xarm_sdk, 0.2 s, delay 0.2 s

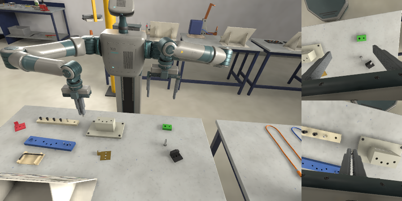R 513 -157 114, 0 0 -100, -7 100 0, 7. L 466 274 239, 0 0 -100, 0 100 0, 128. Base. Camera 1182 224 724, -81 0 -59, -5 100 6
right.set_servo_cartesian([512.6, -156.9, 114.5, -179.8, -0.3, -176.0])
right.set_gripper_position(44)
left.set_servo_cartesian([466.1, 273.8, 239.4, -179.9, 0.1, 179.9])
left.set_gripper_position(850)
base.move(0.0, 0.0, 0.0)

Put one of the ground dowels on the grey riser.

right.set_servo_cartesian([533.0, -58.8, 142.6, -179.9, 0.2, -175.0])
right.set_gripper_position(0)
left.set_servo_cartesian([447.0, 299.7, 208.1, -180.0, -0.1, 180.0])
